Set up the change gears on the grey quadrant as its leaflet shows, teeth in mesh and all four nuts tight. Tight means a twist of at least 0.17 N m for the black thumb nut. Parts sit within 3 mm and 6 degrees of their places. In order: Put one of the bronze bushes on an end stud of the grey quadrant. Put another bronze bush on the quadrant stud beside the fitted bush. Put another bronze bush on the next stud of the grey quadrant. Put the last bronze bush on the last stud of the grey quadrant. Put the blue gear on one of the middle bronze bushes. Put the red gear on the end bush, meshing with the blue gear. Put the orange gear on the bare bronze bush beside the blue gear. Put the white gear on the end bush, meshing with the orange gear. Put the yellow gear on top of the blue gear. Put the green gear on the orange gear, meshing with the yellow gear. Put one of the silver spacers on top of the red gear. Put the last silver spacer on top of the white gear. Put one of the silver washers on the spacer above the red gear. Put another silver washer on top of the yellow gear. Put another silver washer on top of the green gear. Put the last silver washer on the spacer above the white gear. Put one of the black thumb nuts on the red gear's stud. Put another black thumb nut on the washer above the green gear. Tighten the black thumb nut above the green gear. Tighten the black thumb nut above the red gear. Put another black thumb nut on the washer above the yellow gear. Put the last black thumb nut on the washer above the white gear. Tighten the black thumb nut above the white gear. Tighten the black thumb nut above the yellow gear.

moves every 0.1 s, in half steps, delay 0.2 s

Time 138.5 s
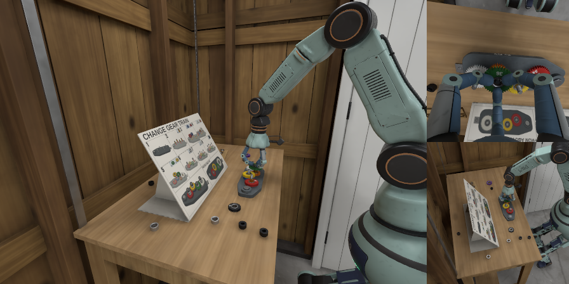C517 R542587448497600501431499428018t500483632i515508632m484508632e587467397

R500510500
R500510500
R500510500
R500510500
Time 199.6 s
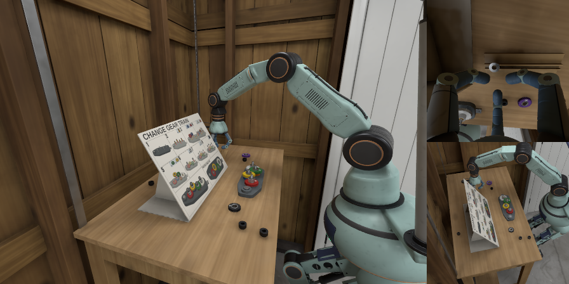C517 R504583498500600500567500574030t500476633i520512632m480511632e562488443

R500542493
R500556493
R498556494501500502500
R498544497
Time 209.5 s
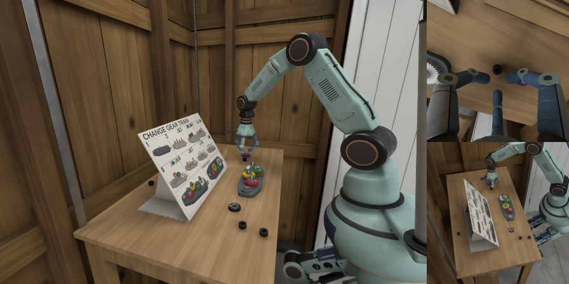C517 R538587497500600500541500591031t500477632i521511633m480511632e577474437

R501550502
R500550500
R500540500
R500526500
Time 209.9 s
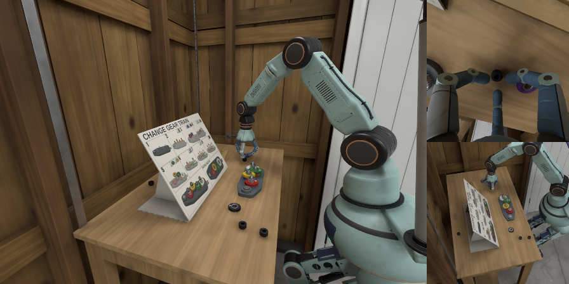C517 R538596497500600500542500591031t500477632i521511633m480511632e575478441

R500514500
hold
hold
hold
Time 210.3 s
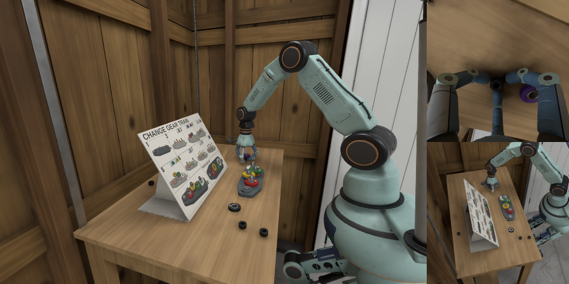C517 R538600497500600500541500591031t500477632i521511633m480511632e573479443

Rt500505501i495498500m504498501
hold
Rt500505500i495498500m504498500
Rt500504500i496498500m504498500
Rt500501499i497498498m503499498
Rt500504497i493495495m508496495
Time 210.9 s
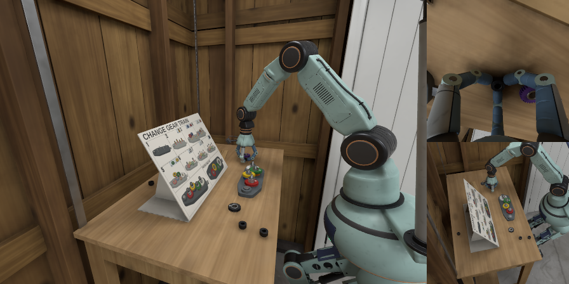C517 R538600497500600500541500591021t500482633i516510633m484509633e574479443

Rt500507494i489493491m512493491
Rt500507495i490494493m510494493
Rt500506496i491495494m508495494
Rt500505497i492496495m507496495
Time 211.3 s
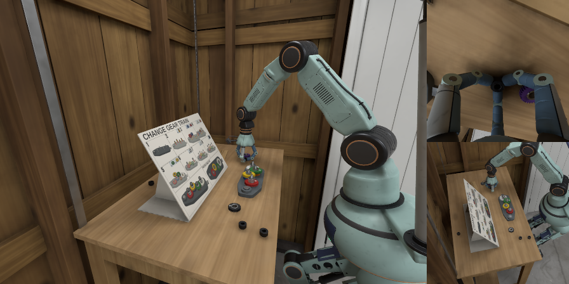C517 R538600497500600500541500591017t500483631i515508631m486508631e574479443

Rt500504498i494497497m506497497
Rt500503498m505497497
hold
Ri495497497m505497497
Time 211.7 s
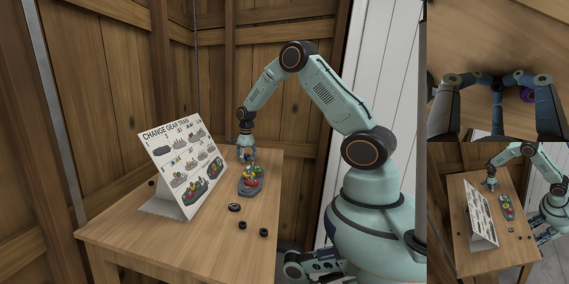C517 R538600497500600500541500591018t500483632i515508632m486508631e574479443

hold
hold
R500490500
R502480499
R500468493
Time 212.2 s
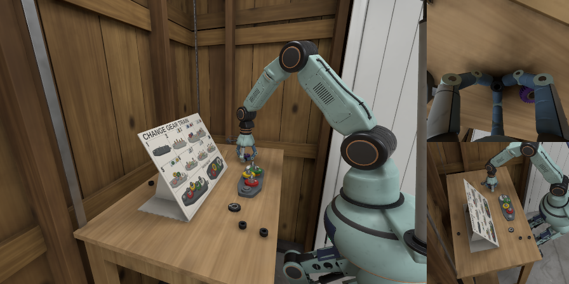C517 R538599497500600500541500591018t500482631i515508632m486507631e574479442

R499458484
R497454459
R496458436
R495468420
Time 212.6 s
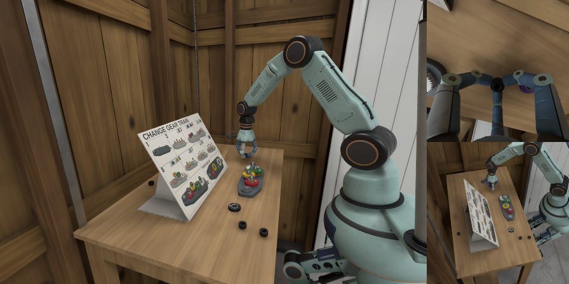C517 R538591493500600501542500591018t500482631i515508632m486507631e577474436

R495474415
R497480414
R495482412t500504498i494496497
R494484411497500499500t500505497i493496496m506496496
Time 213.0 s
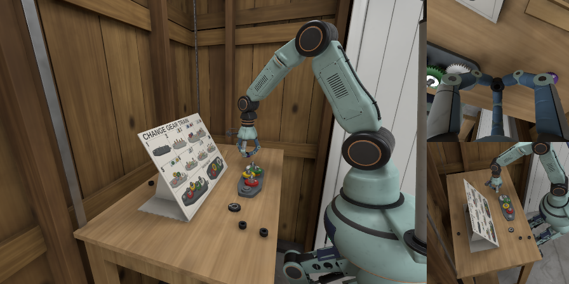C517 R537585475500600501542499591018t500482631i515508632m486507631e582467424

R494486411t500506497i492495495m507496495
R494486411
R495484412
R495484412t500505497m507496496
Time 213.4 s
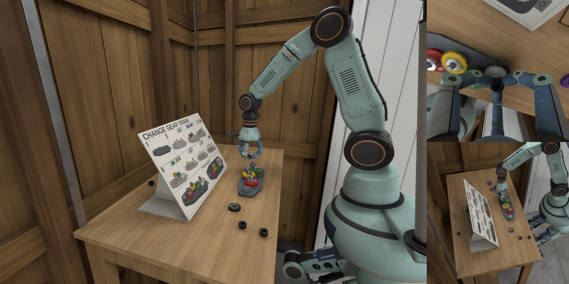C517 R535582456500600501542499591017t500482631i514508632m486507631e588462415

R495486412
R496486417
R496486424
R495490441
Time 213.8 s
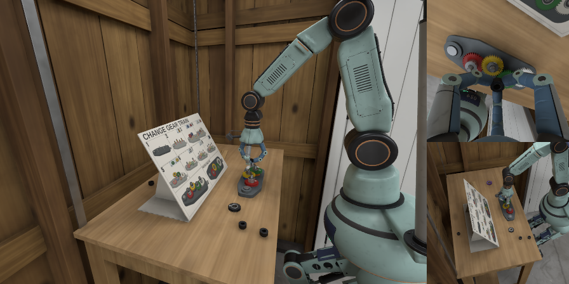C517 R534579437500600501542499591017t500482631i514508632m486507631e595459408

R496494457
R497496478
Ri493496495m506496496
R500500500
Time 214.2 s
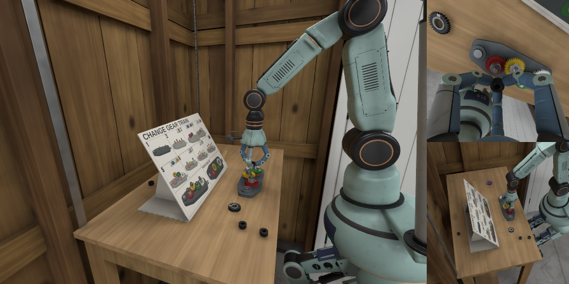C517 R534577427500600501541499591017t500482631i514508632m486507631e597458407

hold
hold
R500510500
R500520500
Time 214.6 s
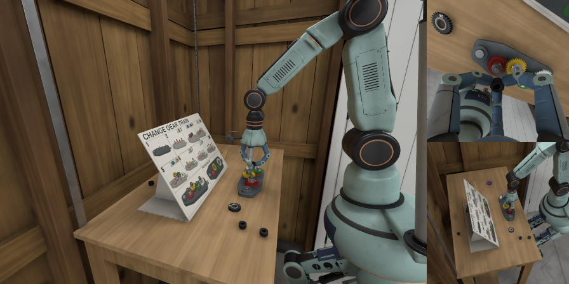C517 R534577427500600500542500591017t500482631i514508631m485507631e598458407

R500528500
R499530498
R502524499
R500518500
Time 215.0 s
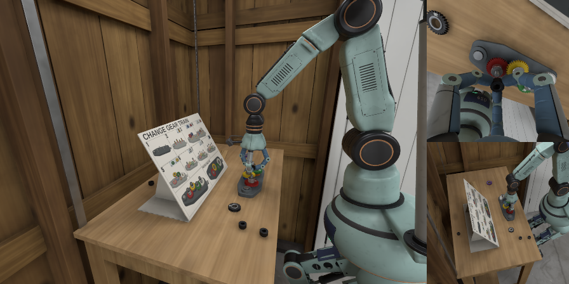C517 R534582427500600500542500591017t500482631i514508631m485507631e594459408

R500514500
R500512500
R500510500
R500510500
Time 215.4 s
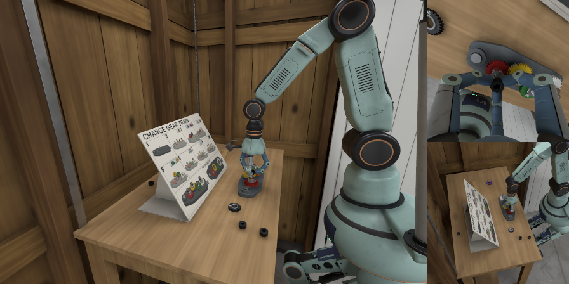C517 R534586427500600500542500591017t500482631i514508631m485507631e591460409

R500510500
R500508500t500506497i494495496m508497496
hold
hold
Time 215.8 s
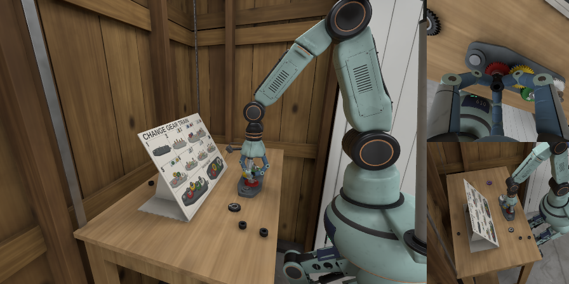C517 R533588427500600500542500591017t500482631i514508631m485507631e590461409

Rt500505498i495496497m506497497
Rt500502499i498499499m502499499
Rt500499500i501501500m499500500
Rt500497500i502502500m497502500
Rt500495500i503502500m496502500
hold
Rt500498500i503501500m497502500
Ri502501501m498502501
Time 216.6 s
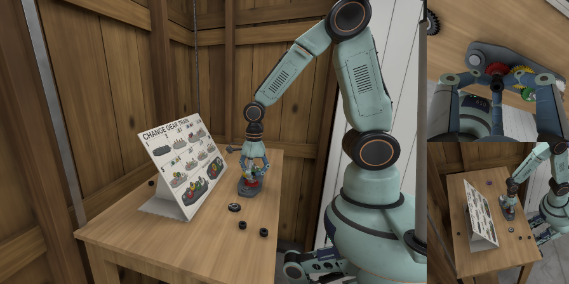C517 R534588427500600500542500591024t500478631i517510631m483509631e590461409

Rt500500501i502501501
R500498500m499502501
R500494500i501501501
R500484500
R499474498500496500500
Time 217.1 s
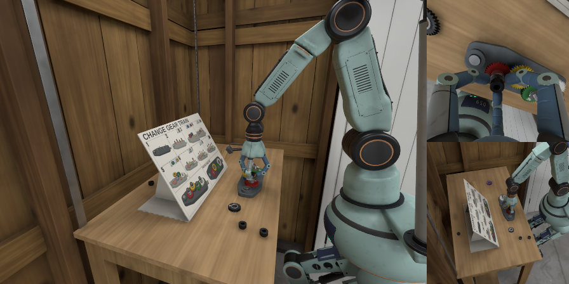C517 R534588427500600500542500591029t500477632i519511632m480511632e590461409

R496464483500468500500
R490460466500440500500
R486470445500428500500
R480484429500426500500
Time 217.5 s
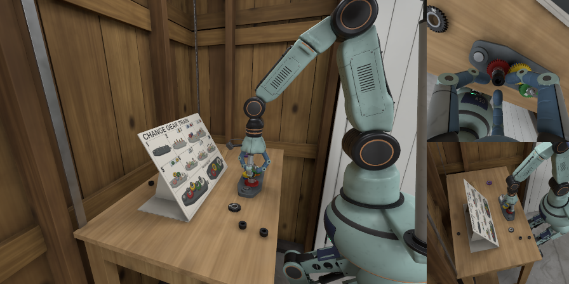C517 R533582426500600500532500595030t500477632i520511633m480512632e594459408

R478496422500426500500
R478502422499426498500
R476506420499424498500
R476508420497424499500
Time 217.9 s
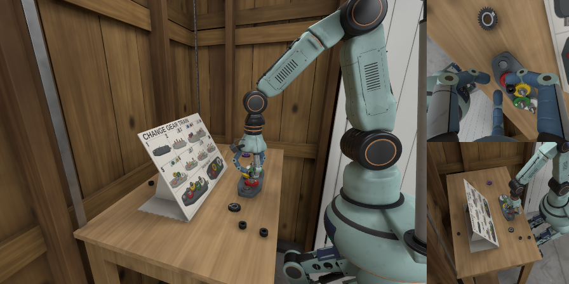C517 R529578410500600501472499596030t500477632i520511633m480512632e594459406

R478508422498426501500
R478510422498426501500
R478512422497426499500
R479514423497426499500
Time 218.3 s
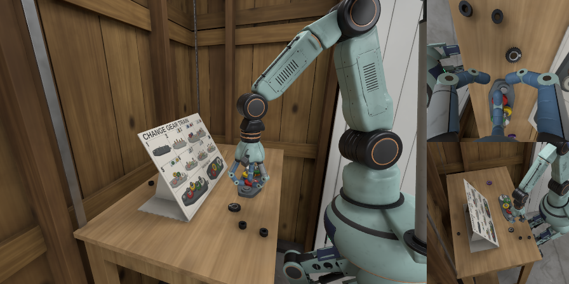C517 R524580392500600501424499565030t500477632i520511633m480512632e588461404

R480518429498426501500
R482522440498426501500
R487524458498426501500
R495522477500430500500
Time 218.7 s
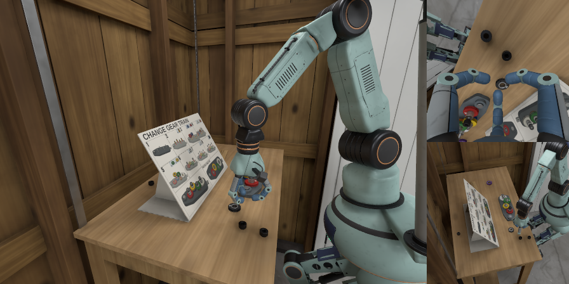C517 R519583376500600501401500515030t500477632i520511633m480512632e580464399

R499512491500458500500
R499504498498484501500
hold
R500500500
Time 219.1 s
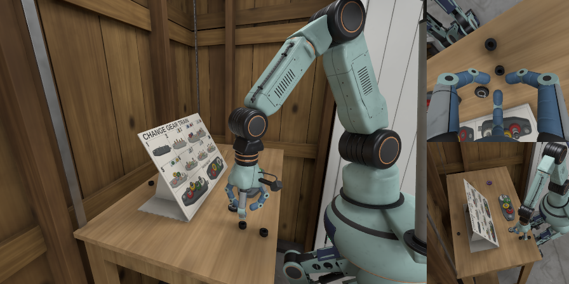C517 R518587372500600501403500475030t500477632i520511633m480512632e577465397

hold
hold
hold
R500518500
R497538499499500498500
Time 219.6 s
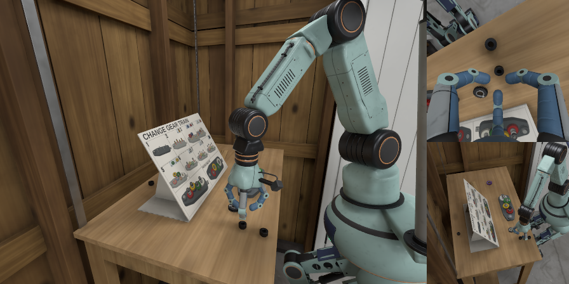C517 R518587372499600500403499474030t500477632i520511633m480512632e577465397

R496550498
R497552499
R500540500
R500528500
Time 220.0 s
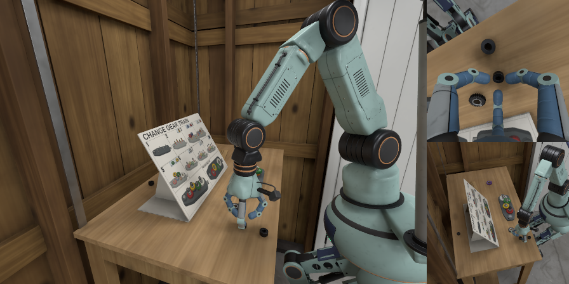C517 R517597372500600500403500474030t500477632i520511633m480512632e570469395

R500514500
hold
hold
Rt500505500i495497500m504498500
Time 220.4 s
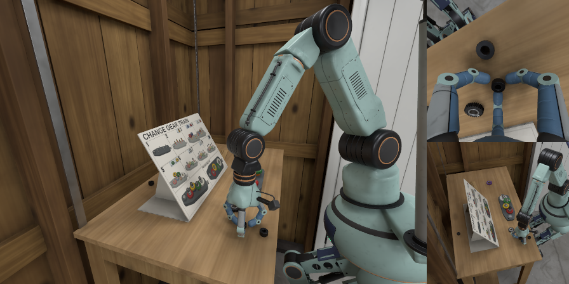C517 R517600372500600500403500474030t500477632i520511633m480512632e568470395

hold
Rt500505500m504498500
Rt500504500i497498500m504497500
Rt500501499i496498497m503498498
Rt500504496i491495493m508495494
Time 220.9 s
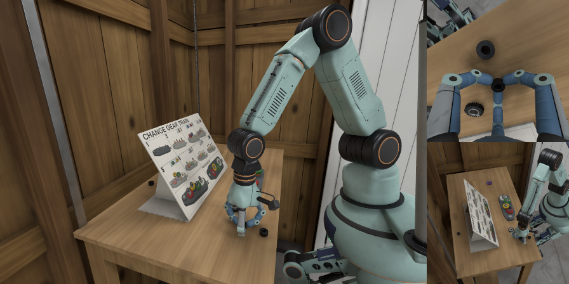C517 R517600372500600500403500474021t500483632i516509633m483510633e568470395

Rt500507494i487493490m512493491
Rt500506496i489494493m510495493
Rt500504498i492496496m508496496
Rt500502499i495497497m506497497
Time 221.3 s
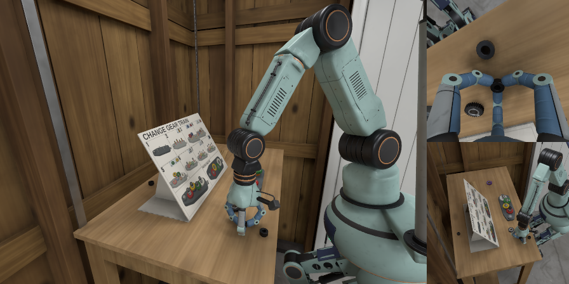C517 R517600372500600500403500474017t500483631i514507631m485508631e568470395

hold
Rm506498497
Ri495498497m505498497
hold
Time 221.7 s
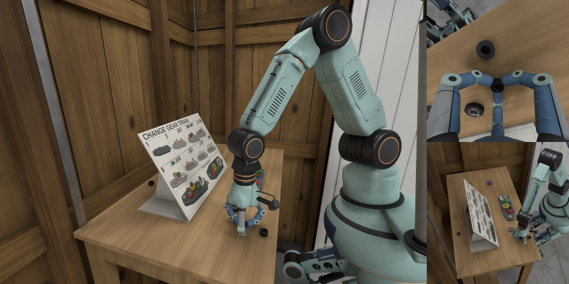C517 R517600372500600500403500474018t500482631i514507631m485508631e568470395

hold
R500492500
R501480502
R502466506
R505458516
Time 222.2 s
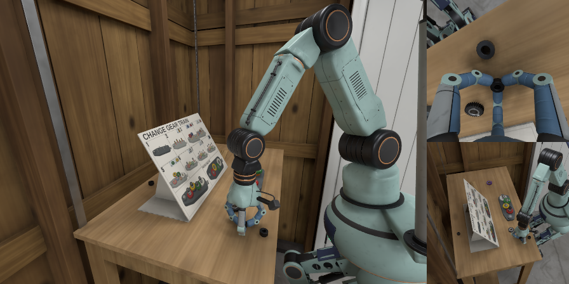C517 R517600372500600500403500474018t500483631i514507632m485508631e568470395

R513456539
R520460561
R526468576
R526476581502500499500m505497497
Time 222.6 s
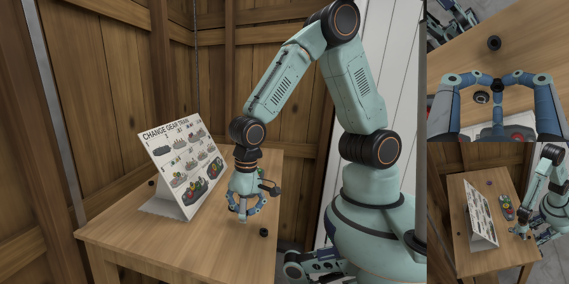C517 R519590378500600499403500474018t500483631i514507632m485508631e578465400

R527482585t500504497i493497496m506496496
R527486585t500505497i492497495m507496495
R528488584i492496495m508496495
R528488584
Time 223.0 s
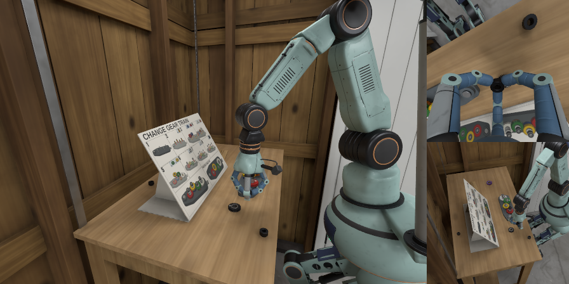C517 R525585395500600499403500474018t500483631i514507631m485508631e588461405

R527486585t500505497
R527486585
R528488587
R527488585m508495495
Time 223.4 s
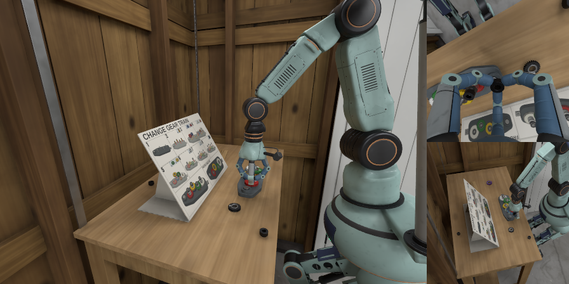C517 R531582413500600499403500474018t500483631i514507631m485508631e594459407

R527488585
R526486583
R526486581
R524490573502498499500
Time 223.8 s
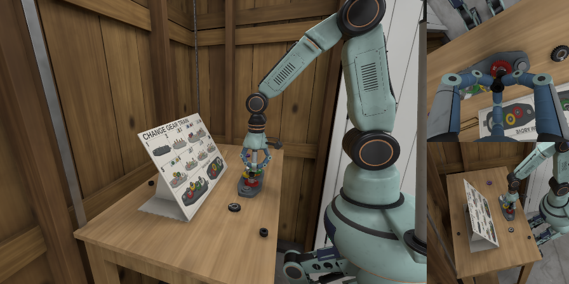C517 R537580432500600499403500474017t500483631i514507631m485508631e597458407

R519492559
R511494543
R505498523t500504498i494497496m507497496
R502500506t500503499i495498498m505498497
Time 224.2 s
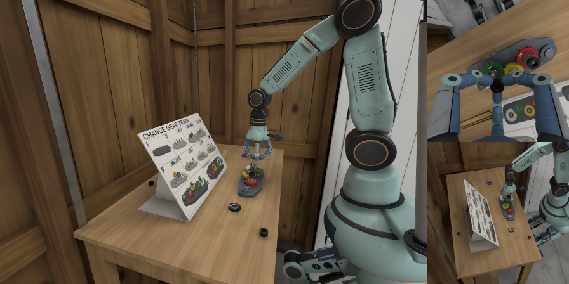C517 R542577446500600499404500474017t500483631i514507631m485508631e597459408

hold
hold
Ri495497497
hold
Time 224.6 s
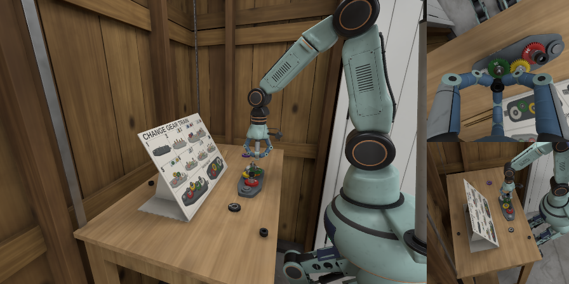C517 R543577448500600499404500474018t500483631i514507632m485508631e597459408

hold
R497508499
R496518501
R494526502
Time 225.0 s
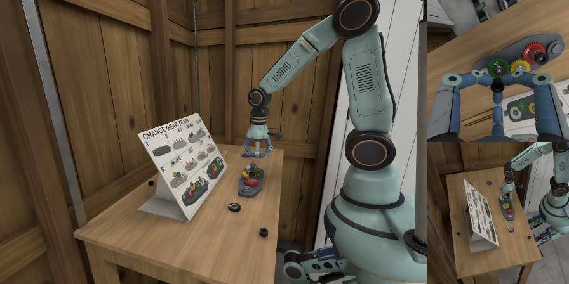C517 R542577448500600500404500474018t500483631i515507632m485508631e596459409

R496528501
R499524498
R500518500501500502500
R500514500
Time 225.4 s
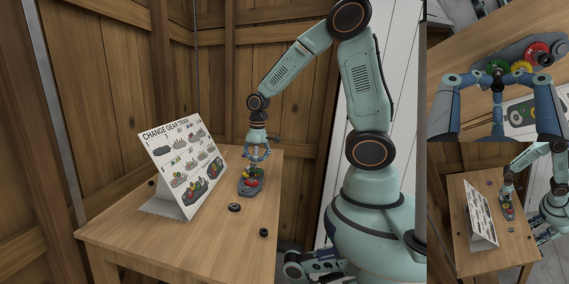C517 R542583448501600500404501474018t500483631i515507632m485508631e592460411

R500510500
R500510500
R500510500
R500510500t500503498i495498497m504497498
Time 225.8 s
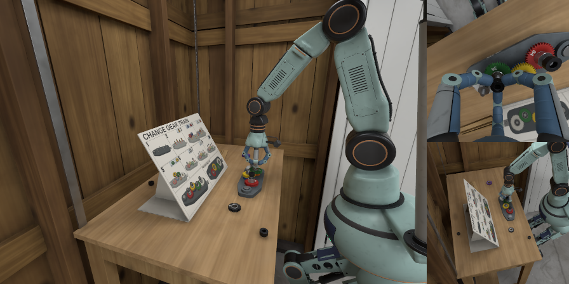C517 R541586448500600500404500474018t500483631i515507632m485508631e591461412

R500508500
hold
Ri494497496m505496497
Rt500505497i492496495m507496495
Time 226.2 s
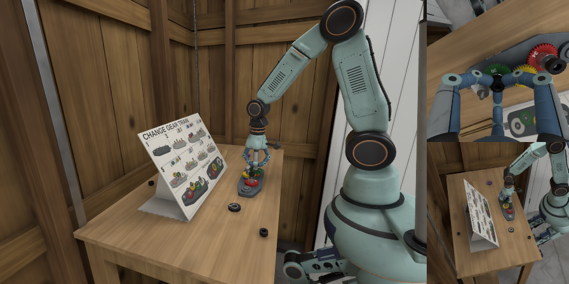C517 R542587448500600500404500474018t500483631i515507632m485508631e590461413

Ri491496495m508495495
Rt500504498i493497496m506496496
Rt500501499i498499499m502499499
Rt500499500i501500500m499501500
Rt500496500i503502500m497502500
hold
Rm498501500
Ri502501500
Rt500499501i502502501m499501501
Rm499501501
